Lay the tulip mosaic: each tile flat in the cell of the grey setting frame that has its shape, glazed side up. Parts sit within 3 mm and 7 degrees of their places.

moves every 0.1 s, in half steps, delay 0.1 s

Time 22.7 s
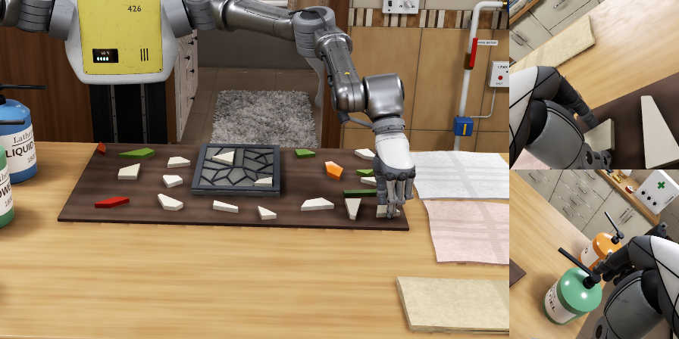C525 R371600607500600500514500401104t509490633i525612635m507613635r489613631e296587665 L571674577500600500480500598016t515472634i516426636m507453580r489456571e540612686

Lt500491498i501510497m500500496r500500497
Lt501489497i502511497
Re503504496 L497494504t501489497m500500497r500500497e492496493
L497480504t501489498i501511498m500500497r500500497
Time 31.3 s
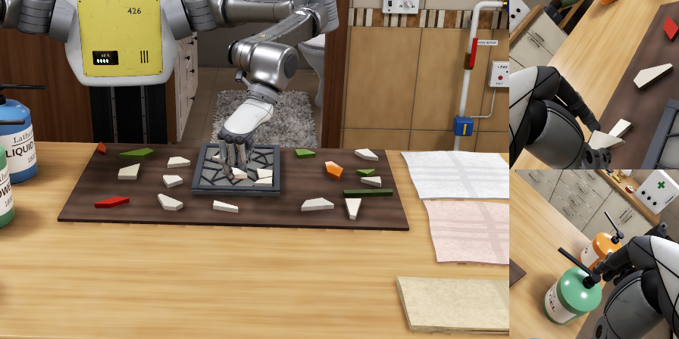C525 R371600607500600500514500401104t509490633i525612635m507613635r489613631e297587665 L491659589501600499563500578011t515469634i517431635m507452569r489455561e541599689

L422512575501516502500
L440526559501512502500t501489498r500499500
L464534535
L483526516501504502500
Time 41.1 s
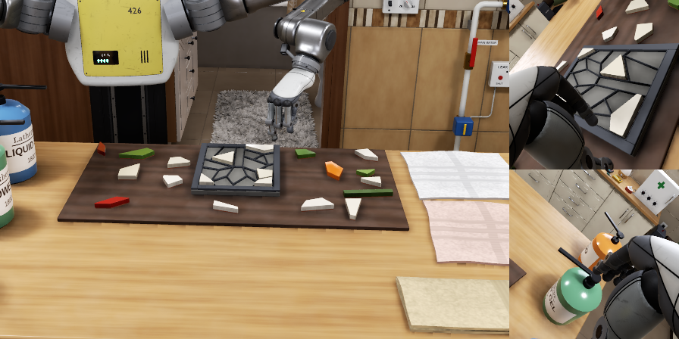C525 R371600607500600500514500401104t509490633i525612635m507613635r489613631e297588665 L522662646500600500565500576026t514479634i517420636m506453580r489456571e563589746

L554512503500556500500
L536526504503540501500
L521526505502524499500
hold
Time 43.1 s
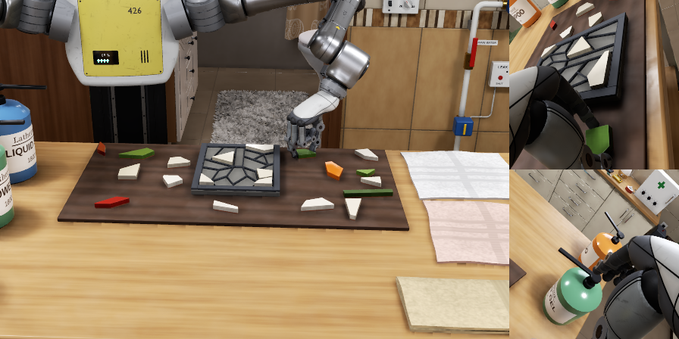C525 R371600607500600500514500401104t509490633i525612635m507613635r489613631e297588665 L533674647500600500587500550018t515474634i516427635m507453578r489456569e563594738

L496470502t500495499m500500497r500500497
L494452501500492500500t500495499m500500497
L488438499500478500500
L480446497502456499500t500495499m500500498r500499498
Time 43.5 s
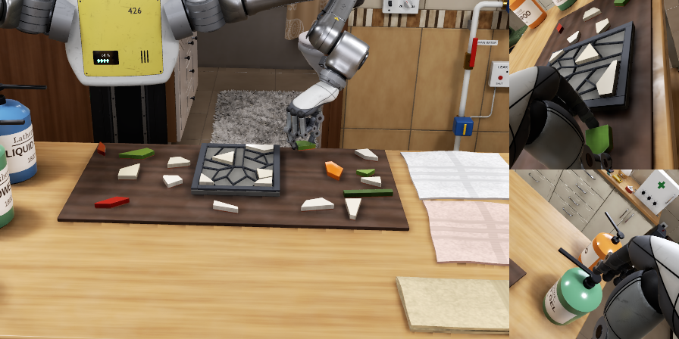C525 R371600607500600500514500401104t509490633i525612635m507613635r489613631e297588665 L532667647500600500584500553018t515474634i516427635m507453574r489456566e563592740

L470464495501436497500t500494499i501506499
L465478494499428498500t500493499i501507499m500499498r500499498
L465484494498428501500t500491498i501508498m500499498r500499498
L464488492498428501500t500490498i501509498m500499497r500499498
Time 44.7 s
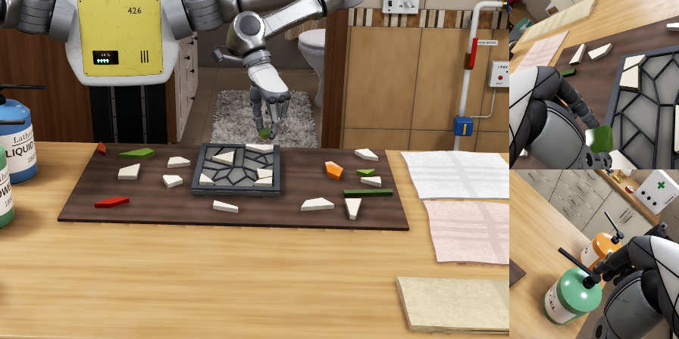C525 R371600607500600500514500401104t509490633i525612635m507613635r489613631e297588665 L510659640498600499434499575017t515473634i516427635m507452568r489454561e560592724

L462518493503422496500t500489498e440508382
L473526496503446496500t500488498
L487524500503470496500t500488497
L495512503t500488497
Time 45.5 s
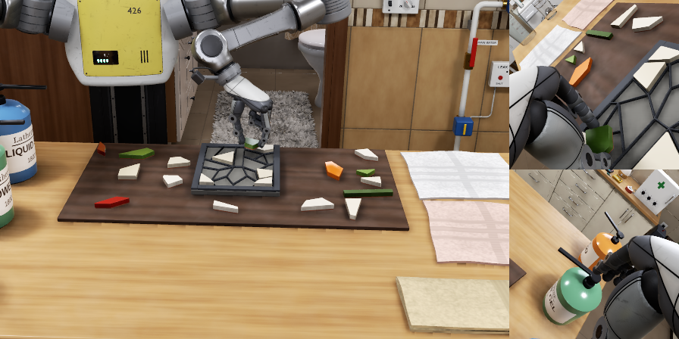C525 R371600607500600500514500401104t509490633i525612635m507613635r489613631e297587665 L503665638500600500405500531018t515474634i517427635m507452568r489454561e548596699

L501498502t499494499r500501503
L501504502t499494499m500500502
L501516502500498500500t499494499i500505499
L501522502t499494499m500500501
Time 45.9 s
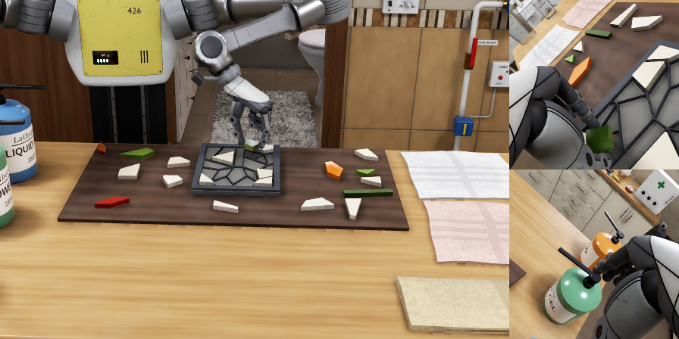C525 R371600607500600500514500401104t509490633i525612635m507613635r489613631e297587665 L503666638500600500405500531018t515474634i517427635m507452571r489455564e548596698

L501518502500498500500t499494499
L501510502t500497500i501503500
Lt500501500i501500500
L501500502
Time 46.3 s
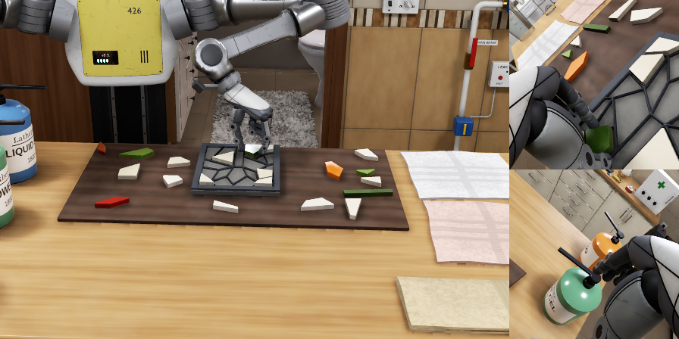C525 R371600607500600500514500401104t509490633i525612635m507613635r489613631e297587665 L503670638500600500405500530019t514474634i517426636m507452571r489455564e548598697

Lt500501500i500499500
Lt500501500
L499496503i500498500
L499490503t500502500i500496500m500500503r500501503
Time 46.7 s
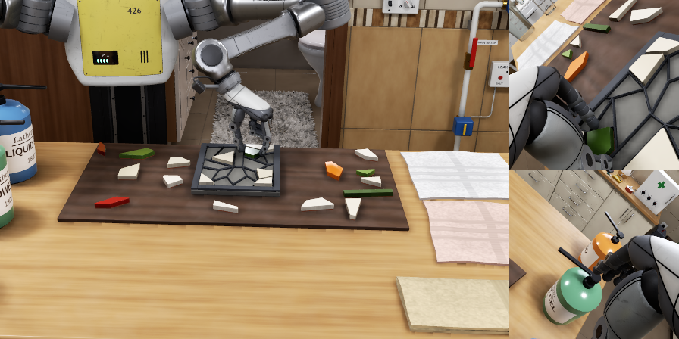C525 R371600607500600500514500401104t509490633i525612635m507613635r489613631e297587665 L503670638500600500405500530021t514476634i517425636m507452572r489455564e548599697

L499480503m500501505r500501505
L501480502i499498500m500501506r500501505
Lm500500505r500501504
hold
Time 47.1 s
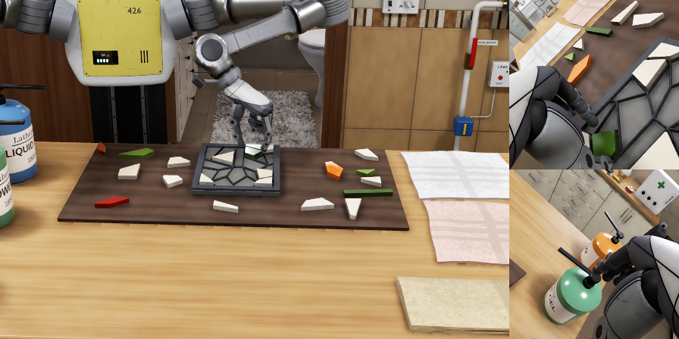C525 R371600607500600500514500401104t509490633i525612635m507613635r489613631e297587665 L503667638500600500405500530024t514477634i517421636m507453577r489456569e548597698

Lm500500502
Lr500500501
L509492500500504500500
L525478496500510500500
L558472485500520500500t501496500i500505500
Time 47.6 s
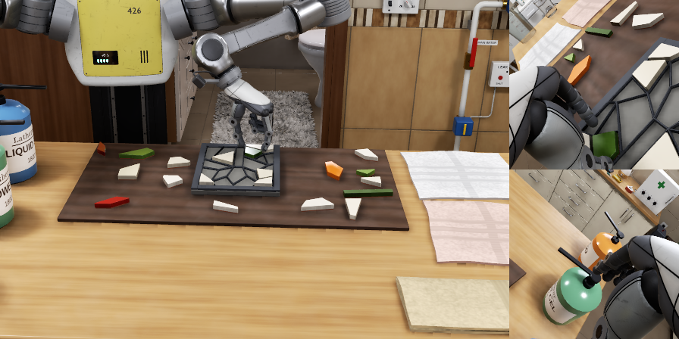C525 R371600607500600500514500401104t509490633i525612635m507613635r489613631e297587665 L504666638500600500405500531024t514478634i516421636m507453580r489457571e549597699

L596480476498532501500t501494500i500506500
L620488471498540501500e547492593
L630492468498544501500t500497499i500505499e540492592
L632496467498546501500t501493499i501509498m500500498r500500498e533500584
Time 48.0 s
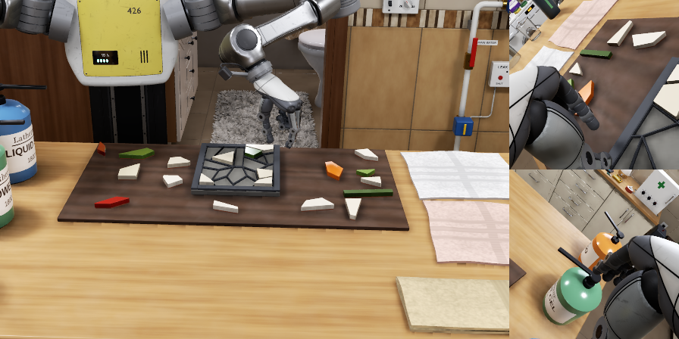C525 R371600607500600500514500401104t509490633i525612635m507613635r489613631e297588665 L522662633500600501414499551016t515472634i516426636m507453580r489457571e556595714

L630500468497544499500t500499500i500501500m500499500r499500500e524504567
L628502469497544499500i500497501m500500501r500500501e515502551
L630506468496544500500i499496501r500500501e511502537
L609512472496538500500
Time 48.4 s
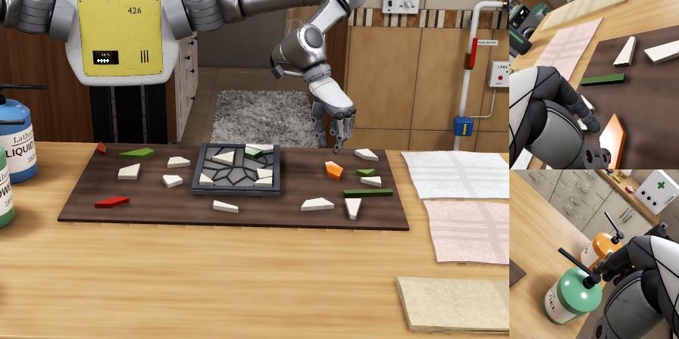C525 R371600607500600500514500401104t509490633i525612635m507613635r489613631e297588665 L550662626500600502435498576012t515470634i517429635m507453580r489457571e562594729

L577522482496526500500
L541522492497514499500
L514510497
hold
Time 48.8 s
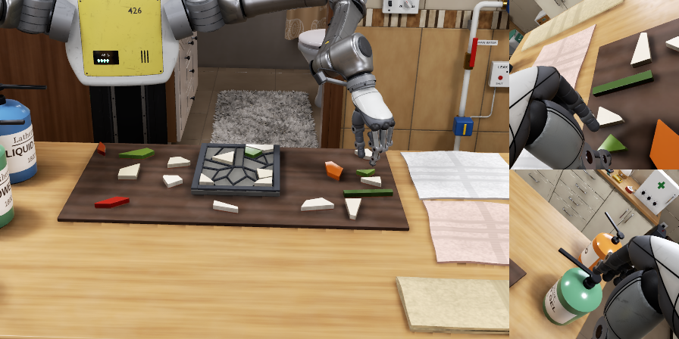C525 R372600607500600500514500401104t509490633i525612635m507613635r489613631e297587665 L568667621499600501453499588013t515471634i516428636m507453580r489457571e562596731

L497498504497500499500
hold
hold
L498516501500496500500
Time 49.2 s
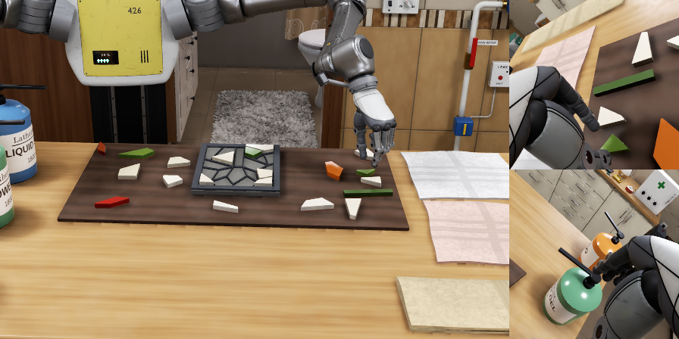C525 R371600607500600500514500401104t509490633i525612635m507613635r489613631e297587665 L568667621500600500453500588013t515471634i516428636m507453580r489457571e563596732

L497534499500494500500
L498534501
L499524503t500498500i500503500
L499510503t501495500i501506500
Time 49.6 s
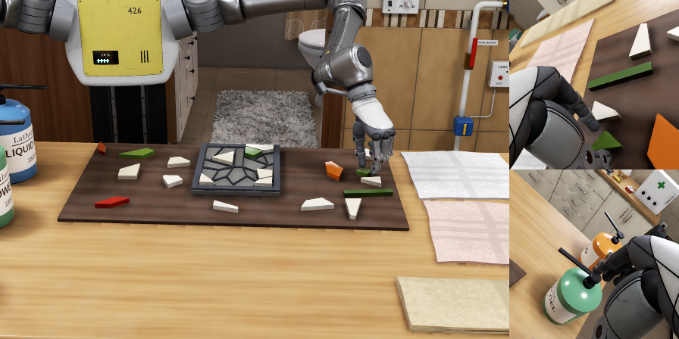C525 R371600607500600500514500401104t509490633i525612635m507613635r489613631e297587665 L568673621500600500451500587014t515471634i516428636m507453580r489457571e563598730

Li501506500
L496500502t501496500i501507499
Lt501496500
Lt500499500
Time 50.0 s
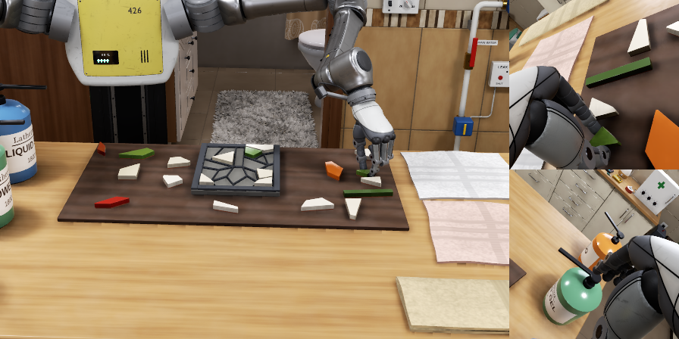C525 R371600607500600500514500401104t509490633i525612635m507613635r489613631e297587665 L568674621500600500451500587006t516466634i517433636m507453580r489457571e563599730

Lt500497499i500506498m500500499
Lt500493498i501510497m500500497r500500497
L499496503t501489497i502512496m500500496
L499482503t501490497r500500497
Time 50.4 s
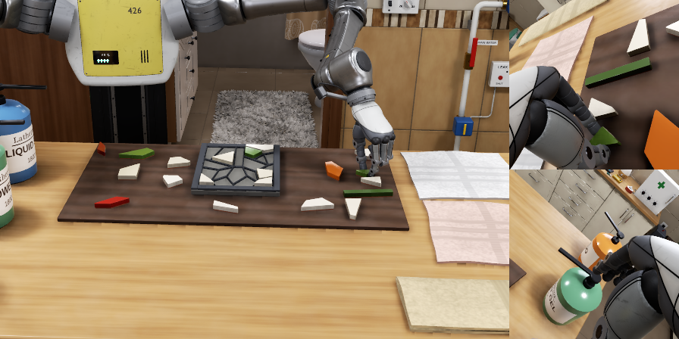C525 R371600607500600500514500401104t509490633i525612635m507613635r489613631e297587665 L568674621500600500451500587005t516465634i517435635m507453579r489457570e563599730

L496462502500502500500t500491497i501509497m500500497r500500497
L482442505500512500500t500495499i501505499m500500497r500500497
L460430510500526500500t500496499i501504499m500500497r500500497
L427442516500552500500t500495499i501505499m500500497r500499498
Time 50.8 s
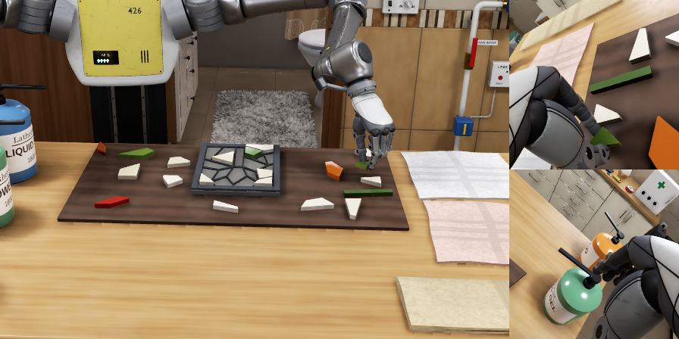C525 R371600607500600500514500401104t509490633i525612635m507613635r489613631e297587665 L566666622500600500456500590005t516465634i517436635m507453574r489457566e563595733

L396462521500576500500t500493498i500506498m500500497r500499498
L383480523500586500500t501492498i501507498r500499498
L381488522500588500500t500491498i501508498m500499497r500499498e495484494
L379496523501590502500t501490497i502509497r500499498
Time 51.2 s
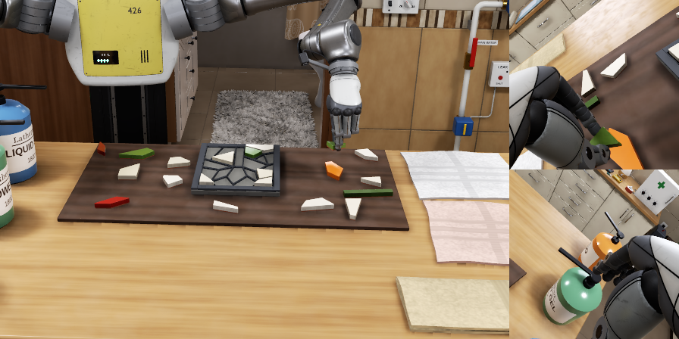C525 R371600607500600500514500401104t509490633i525612635m507613635r489613631e297587665 L547659625501600500501500600004t516465634i517436635m507453571r489456563e563592737

L379500523501588502500t501489497i502511497m500499498r500499498
L380506525501588502500t501490497m500499498r500499498
L383512523501586502500t500490497
L412524517504564503500t500490497
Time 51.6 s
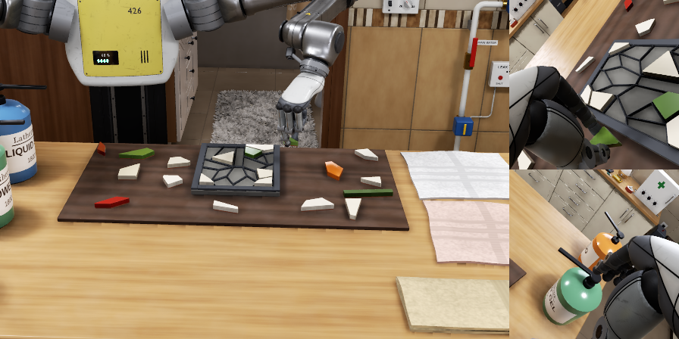C525 R371600607500600500514500401104t509490633i525612635m507613635r489613631e297588665 L522659629501600499563500578004t516464634i518436636m507451568r489454561e561591731

L445532511504540503500t500490497
L472524508501520502500t501490497
Lt500493498i500507498
Lt500496499i500504499m500501501r500500501
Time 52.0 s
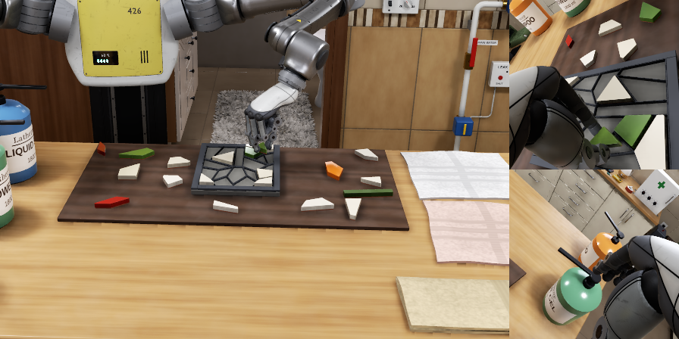C525 R371600607500600500514500401104t509490633i525612635m507613635r489613631e297588665 L509665632501600500585500552005t516464634i518436636m507451568r489454560e560595723

L498498501501500502500t500496499m500501503r500501502
L498498501t500496499i501505498r500501503
Lt500496499m500500503
L499500503
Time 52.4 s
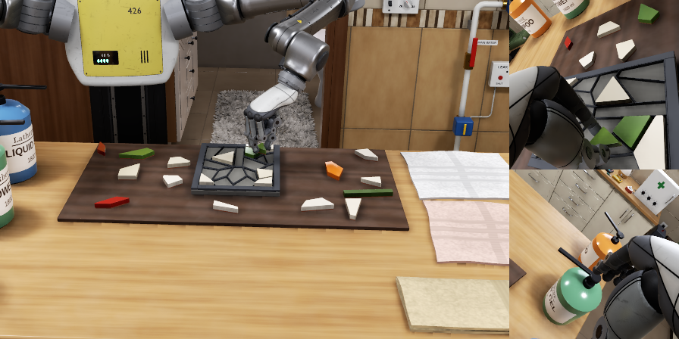C525 R371600607500600500514500401104t509490633i525612635m507613635r489613631e297588665 L508665632500600500585500552005t516465634i517435636m507452570r489455562e560595723

L500508500
L502518499e496502488
L500518500
L498512501500502500500t500497499i500503499r500500501
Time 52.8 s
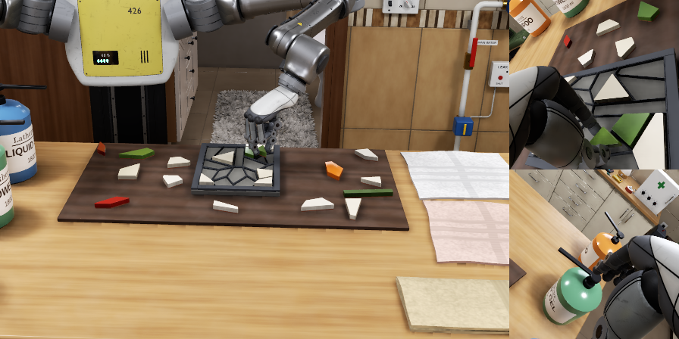C525 R371600607500600500514500401104t509490633i525612635m507613635r489613631e297588665 L509667631500600500585500552005t516465634i517436635m507452572r489455563e560595722

L499508503t500499500i500501500r500500501
Lt500501500i500499500r500500499
Lr500500499
Lt500501500i500499500
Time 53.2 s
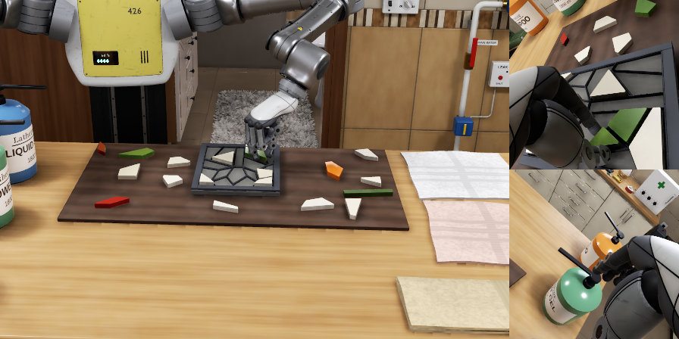C525 R371600607500600500514500401104t509490633i525612635m507613635r489613631e297588665 L509670631499600500586500552006t516466634i517434636m507452572r489455564e560596721

L498496501t500501500i500499500
L498494501t500503500i500497500
L498486501i499496500m500500502r500501504
L499480503m499499504r500501506
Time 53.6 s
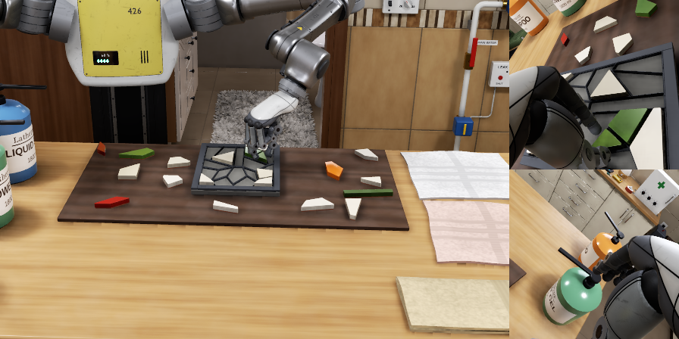C525 R371600607500600500514500401104t509490633i525612635m507613635r489613631e297588665 L509669631499600500586500552009t516468634i517433635m507452572r489455563e560596721

L499484503r500501506
Li500499500m500500502r500501504
Lm500500502
Lm500500502r500500501
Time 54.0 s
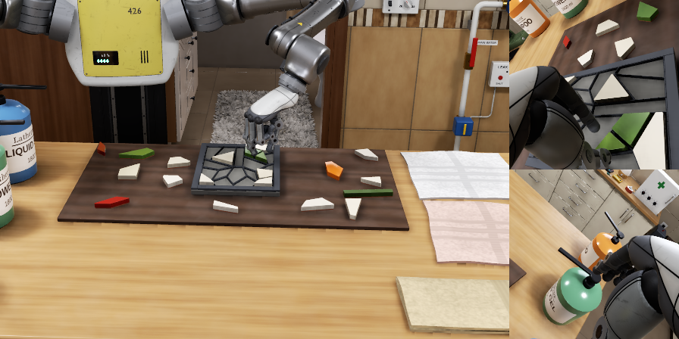C525 R371600607500600500514500401104t509490633i525612635m507613635r489613631e297588665 L509667631500600500586500552013t515469634i517429636m507452576r489457570e560595722

L503496501500498500500m500500502r500500501
L516484496500492500500m500500502
L536472490500484500500t500502500i500499500
L571476476500472500500t500503500i500497500m500501501
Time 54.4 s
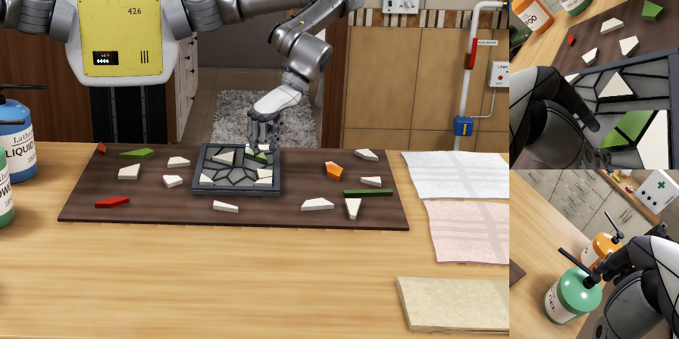C525 R371600607500600500514500401104t509490633i525612635m507613635r489613631e297588665 L511665630499600500583500555013t515470634i517429636m507452578r489457571e560595723

L601486465499458498500m500501501
L617492461499452498500t500502500
L620494462500452500500m500501501e500498500
L617498461499452498500e497498490
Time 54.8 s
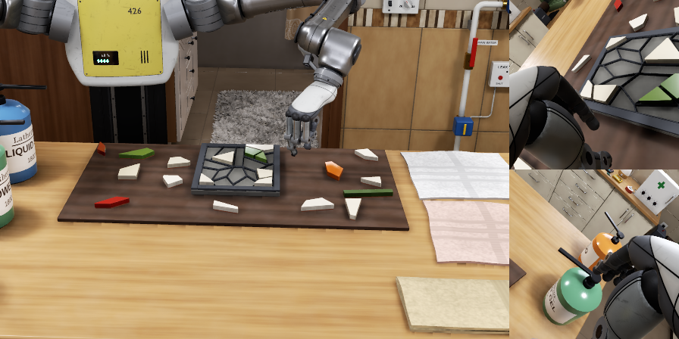C525 R371600607500600500514500401104t509490633i525612635m507613635r489613631e297588665 L534662623499600500563500578017t515473634i517426636m507453580r489457571e561594726

L615500460499450498500e496504484
L617504461499450498500e495510478
L614510463498454496500
L584520471498464496500
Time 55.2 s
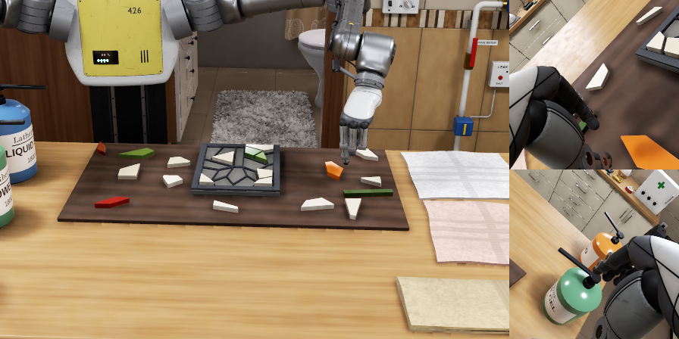C525 R371600607500600500514500401104t509490633i525612635m507613635r489613631e297587665 L559663614499600501531500595017t515473634i517426636m507453580r489457571e560595724

L550526483498478496500
L524518494498490496500
L504504500499496498500
hold
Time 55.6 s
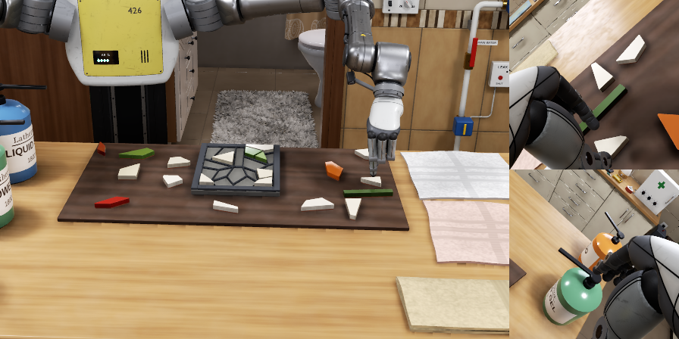C525 R371600607500600500514500401104t509490633i525612635m507613635r489613631e297587665 L570667611499600500517500599017t515473634i517426636m507453580r489457571e560598720

hold
L498498501
hold
L498508501
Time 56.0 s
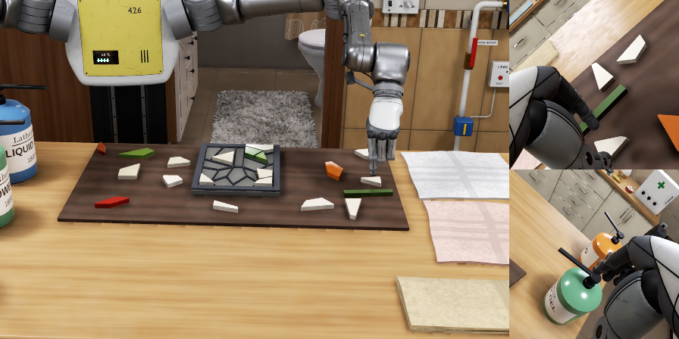C525 R371600607500600500514500401104t509490633i525612635m507613635r489613631e297587665 L569667611500600500517500599017t515473634i517426636m507453580r489457571e560598720

L496526502499496498500
L496534502
L499528503500498500500
L499518503t501497500i500504500
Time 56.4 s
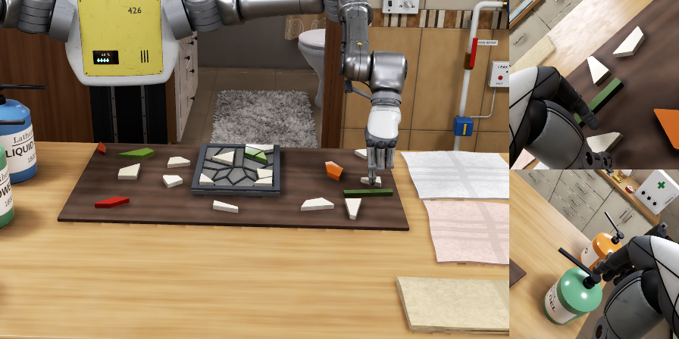C525 R371600607500600500514500401104t509490633i525612635m507613635r489613631e297587665 L569673611500600500515500599017t515473634i517426636m507453580r489457571e560599720

Lt501495500i500505500
Li500506500
Lt500496500i500507499
Lt500496500
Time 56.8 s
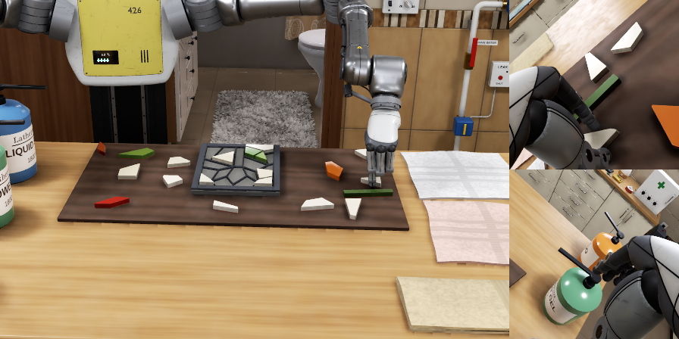C525 R371600607500600500514500401104t509490633i525612635m507613635r489613631e297587665 L569674611500600500515500599010t515468634i517430636m507453580r489457571e560600719

Lt500500499i500502499
Lt500496499i501506499m500500499r500500499
Lt501492497i502510497m500500497r500500497
Lt501489497i502513496m500500496
Lt501490497r500500497
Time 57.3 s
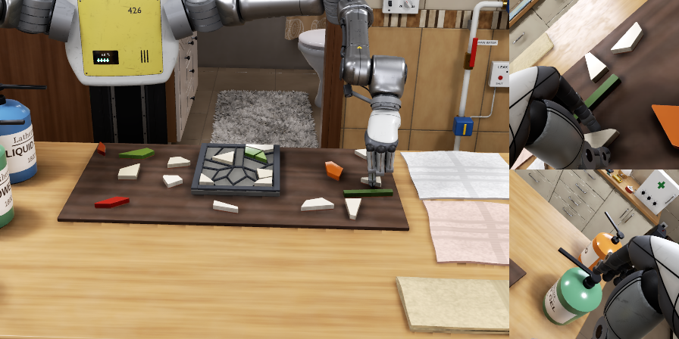C525 R371600607500600500514500401104t509490633i525612635m507613635r489613631e297587665 L569674611500600500515500599008t516467634i517433636m507453579r489457570e560600719

L498488501t500490498i501510497m500500497r500500497
L498472501t500491498i501508498m500500497r500500497
L490454503500506500500t500495499i500505499m500500497r500500497
L478436505500516500500t500496499i500504499m500500497r500499497e495478498
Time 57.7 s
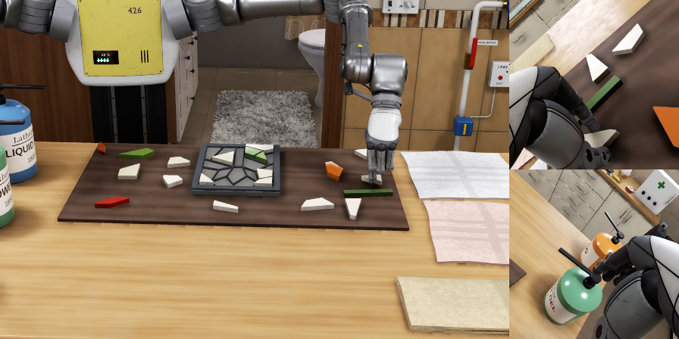C525 R371600607500600500514500401104t509490633i525612635m507613635r489613631e297587665 L569672611500600500515500599008t516467634i517433635m507453575r489457566e560600720

L455438510500536500500t500496499
L428454513500562500500t500495499i501506499m500499498r500498499
L409472516500578500500t500493498i501507498
L405482516501582502500t500492498i501508498m500499498r500499499
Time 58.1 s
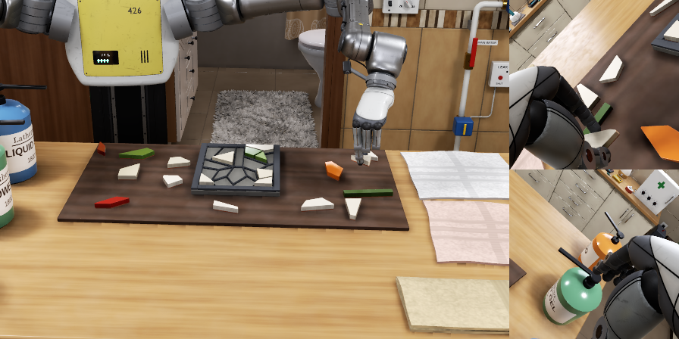C525 R371600607500600500514500401104t509490633i525612635m507613635r489613631e297587665 L560661612501600500541500591009t516468634i516433636m507453572r489455563e559596720

L405488516501582502500t500491498i501509497m500500498r500499498e480512449
L403494517501584502500t501490497i502510497m500500498
L403498517503584501500t501489497
L404504519503584501500t501489497m500499499r500500499
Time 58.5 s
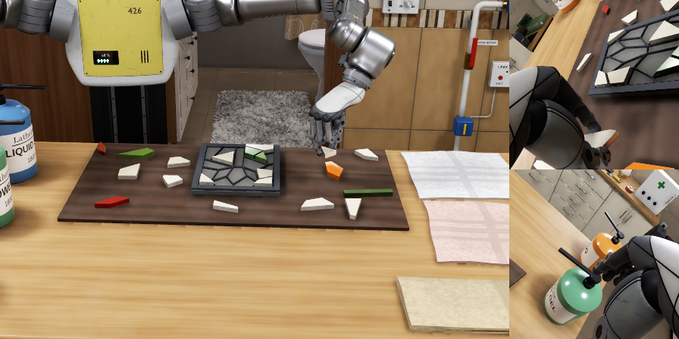C525 R371600607500600500514500401104t509490633i525612635m507613635r489613631e297587665 L540659615501600499586500551008t516467634i517434635m507452569r489454561e557599712

L404506519503582501500t500490497i501510497e461518430
L401510518503582501500t501490498e455516427
L417516514503572501500t501490498e455520431
L442528510503550501500t500490497
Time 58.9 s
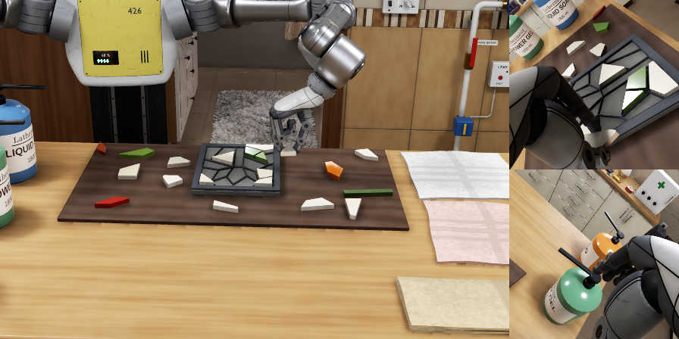C525 R371600607500600500514500401104t509490633i525612635m507613635r489613631e297587665 L520660619501600499600499493008t516467634i517434635m507451568r489454560e550602700

L468528508501526502500t501489497
L487514505500510500500t501489497
Lt500493498i501507498
Lt500496499i500504499m500501501r500500501
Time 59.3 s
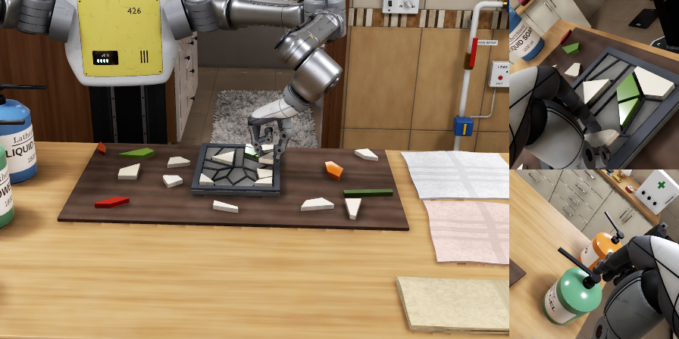C525 R371600607500600500514500401104t509490633i525612635m507613635r489613631e297587665 L512665620500600500595500469008t516467634i517434635m507451568r489454560e546606694

Lt500496499m500501502r500501502
L497504504m500501503r500501503
L498516505501502502500
L498520505
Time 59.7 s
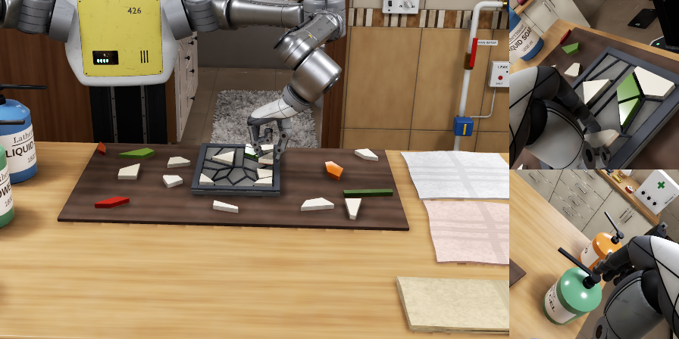C525 R371600607500600500514500401104t509490633i525612635m507613635r489613631e297587665 L512665620500600500595500469009t516468634i516433636m507452570r489455562e546606693

L499516503500500500500
L499510503t500498499i500502499
L499506503t500499500i500501500
Lt500501500i500499500
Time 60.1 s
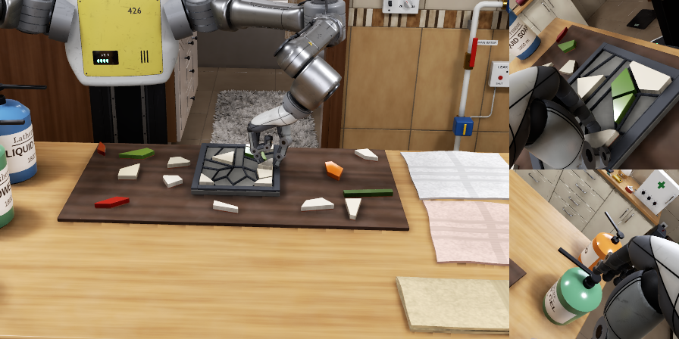C525 R371600607500600500514500401104t509490633i525612635m507613635r489613631e297587665 L512669620500600500595500468009t516468634i516433635m507452571r489455563e546608693

hold
Lt500502500i500499500
L499496503i500499500
L499490503t499504500i499497500
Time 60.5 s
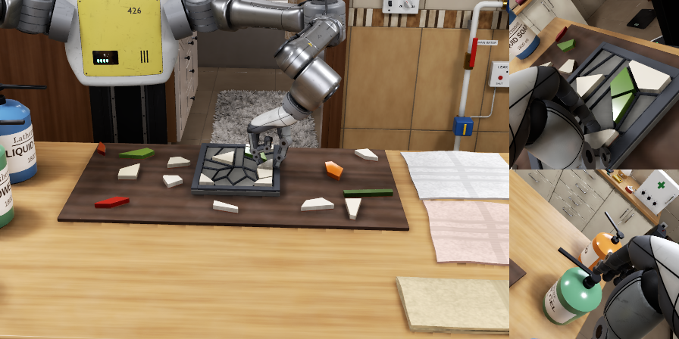C525 R371600607500600500514500401104t509490633i525612635m507613635r489613631e297587665 L512670620500600500595500468011t515469634i516431636m507452571r489455563e546608693

L499480503i500496500m500500502r500501502
L499480503t500501500m499499503r500501505
Li500499500m499499504r500501505
Lm500500502r500501505
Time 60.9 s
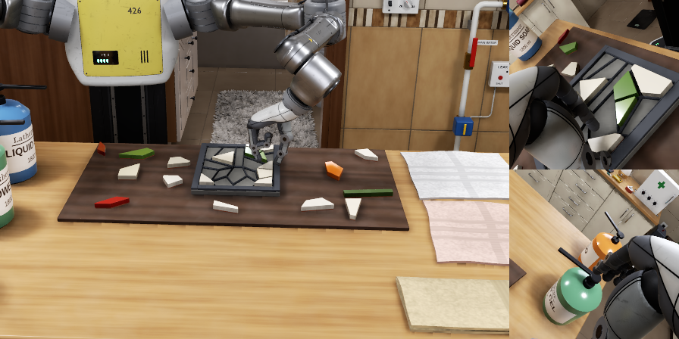C525 R371600607500600500514500401104t509490633i525612635m507613635r489613631e297587665 L512667620500600500595500468016t515472634i516427636m507452573r489456566e546607694

Lm500500502
Lm500500502
L488490499500496500500m500500502r500500501
L471476497500488500500m500500502
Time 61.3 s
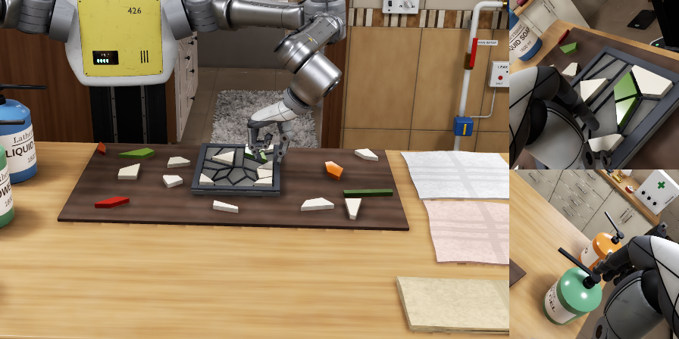C525 R371600607500600500514500401104t509490633i525612635m507613635r489613631e297587665 L512667620500600500595500469016t515471634i516427636m507452576r489457571e546607693

L438470490500474500500t499504501i500497500m500500502e493480495
L400476482500458500500t499507501i500493500e491478491
L375488478500446500500t499507500m500500502e488478490
L367494475498442501500m500501501
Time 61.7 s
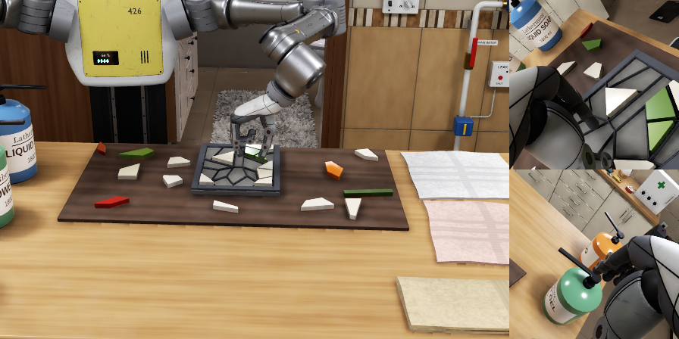C525 R371600607500600500514500401104t509490633i525612635m507613635r489613631e297587665 L499662617500600501599500487021t514475635i516424636m507452578r489457571e546603693

L367500475496442502500m500501501
L367504475496442502500e465472469
L386512481496452502500e462474466
L419522488496468502500
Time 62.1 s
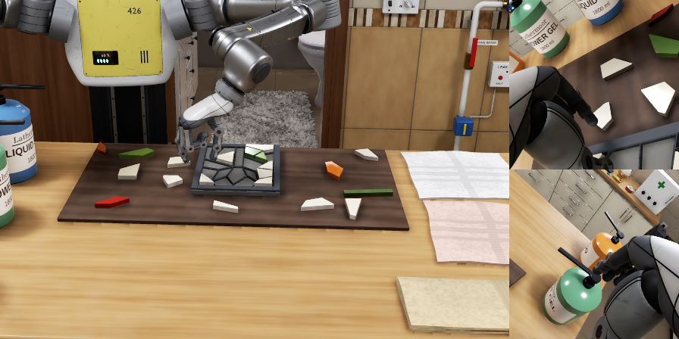C525 R371600607500600500514500401104t509490633i525612635m507613635r489613631e297588665 L471663611501600502596499530026t514479634i516420636m507453580r489457571e541597689

L457524496496482502500
L484514499
hold
hold
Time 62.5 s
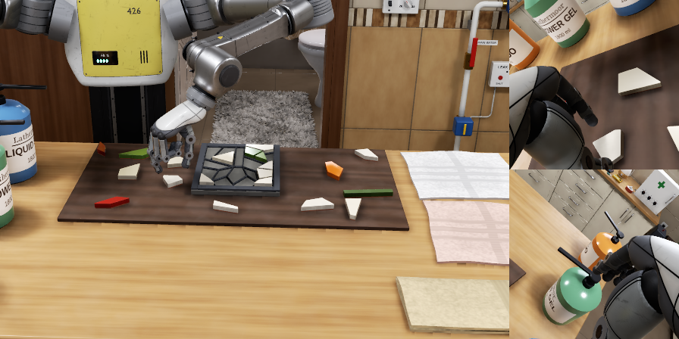C525 R371600607500600500514500401104t509490633i525612635m507613635r489613631e297588665 L460667609500600501590499544026t514479634i516420636m507453580r489457571e536596685

hold
L499516503500494500500
L499534503500492500500
L499536503
